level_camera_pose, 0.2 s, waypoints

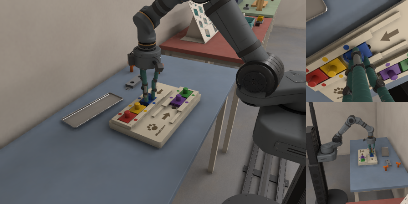R -21 494 821, 1 100 0, 31 0 95, 26. Base. Camera 555, 0 54 84, 100 0 0
R495624455501600500531500595026 B500500500

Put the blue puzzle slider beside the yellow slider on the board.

R493624452500600499531500595026
